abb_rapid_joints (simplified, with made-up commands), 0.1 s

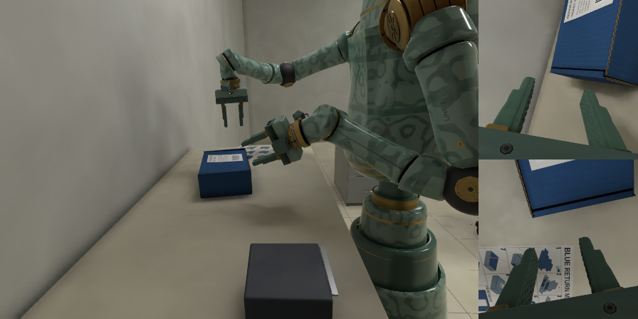R joints 73 22 -64 86 115 -131 -1, 517 -114 165, 0 1 -100, 96 27 0, 45. L joints -11 27 -27 140 -3 -60 -29, 405 156 136, 91 -19 -38, -40 -11 -91, 50. Torso joints 358. Base. Camera 270 866 349, 22 -93 -30, -97 -21 -7
T_ROB_R: MoveAbsJ [73.0,22.1,-63.7,86.3,115.1,-131.4,-1.5], v10, fine, tool0;
T_ROB_R: g_MoveTo 44.6;
T_ROB_L: MoveAbsJ [-11.4,26.6,-26.6,140.0,-2.8,-59.8,-28.6], v10, fine, tool0;
T_ROB_L: g_MoveTo 50.0;
Set_torso [357.5];
Set_base [0.0,0.0,0.0];

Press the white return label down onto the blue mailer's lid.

T_ROB_R: MoveAbsJ [73.7,25.8,-63.2,87.6,117.3,-132.1,-3.0], v300, fine, tool0;
T_ROB_R: g_MoveTo 49.6;
T_ROB_L: MoveAbsJ [-11.5,26.6,-26.6,140.0,-2.7,-59.8,-28.5], v10, fine, tool0;
